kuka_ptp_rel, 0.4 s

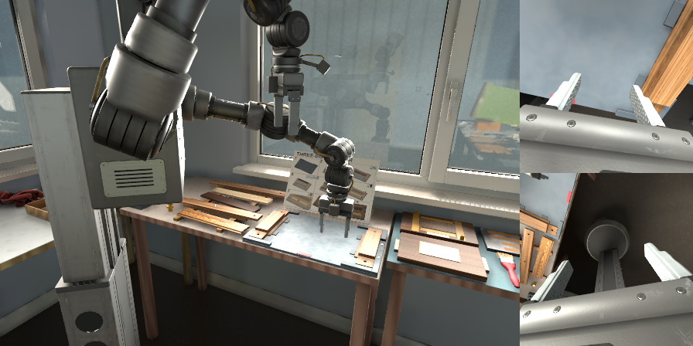R joints 154 9 -123 121 -38 44 -156, 373 -81 479, 0 0 -100, 0 -100 0, 110. L joints 80 -1 -114 45 -66 9 13, 617 101 75, 0 1 -100, 80 -59 0, 74. Torso joints 816. Base. Camera 156 -790 593, 20 93 -30, 98 -21 0

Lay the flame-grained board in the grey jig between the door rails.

R: PTP_REL {A1 0.29, A2 0.44, A3 0.12, A4 0.63, A5 0.04, A6 -0.19, A7 0.22}
L: PTP_REL {A1 0.19, A2 0.27, A3 0.37, A4 1.11, A5 -0.17, A6 -0.68, A7 0.64}
SET_base({forward -40.6, left -0.1, turn_left -0.02})
